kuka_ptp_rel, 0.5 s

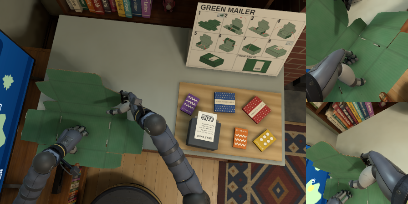R joints 46 13 -38 84 54 -62 79, 625 55 312, -11 90 -42, 90 -9 -43, 61, tips 15 8 124, 21 84 126, 4 85 125, -12 86 122, -27 88 109. L joints 9 25 -14 121 26 -84 7, 472 192 178, -2 1 -100, -94 35 2, 62, tips 15 -8 125, 21 -85 125, 5 -86 125, -12 -86 122, -27 -88 109. Torso joints 651. Base. Camera 431 -125 1214, 24 3 -97, 12 -99 0

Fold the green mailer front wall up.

R: PTP_REL {A1 -7.42, A2 6.97, A3 -2.73, A4 18.34, A5 -7.71, A6 5.12, A7 -6.30}
R: GRIP(60.5)
R: SET_index({index_x -1.0, index_y 1.5, index_z 0.1})
L: PTP_REL {A1 -0.01, A2 -0.01, A3 -0.02, A4 0.05, A5 -0.04, A6 -0.02, A7 0.02}
L: GRIP(65.7)
L: SET_index({index_x 1.0, index_y 0.6, index_z 0.8})
L: SET_middle({middle_x -0.9, middle_y 0.2, middle_z 0.0})
